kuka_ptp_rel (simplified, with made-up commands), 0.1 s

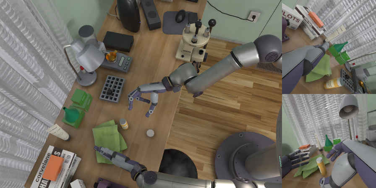R joints -12 56 80 -31 -19 62, 767 -7 90, 29 77 -57, 96 -21 20, 62, tips 16 12 137, 26 91 138, 5 91 138, -11 30 88. L joints 3 71 27 50 39 20, 824 120 84, 25 -95 -17, -90 -29 32, 34, tips 61 -114 82, 33 -159 105, 6 -170 111, -22 -160 107. Camera 632 315 1025, 14 -39 -91, -98 -18 -7

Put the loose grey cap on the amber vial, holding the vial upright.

R: PTP_REL {A1 0.76, A2 1.12, A3 -0.61, A4 -0.68, A5 -2.06, A6 4.19}
L: GRIP(33.6)
